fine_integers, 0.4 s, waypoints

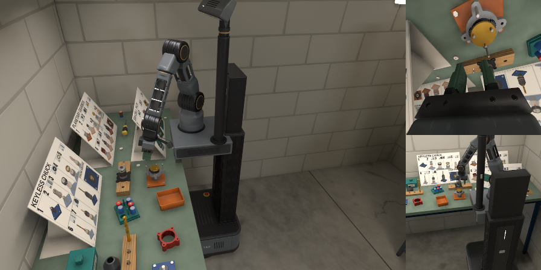R 313 240 135, 21 -4 -98, 16 99 0, 32. Base. Camera 253 1312 915, -16 -83 -54, -98 19 1
31330,23974,13483,2319,29152,-298,3240,0,0,0

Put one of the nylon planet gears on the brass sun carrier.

34493,19844,11654,10252,27034,-1404,3239,8,0,6
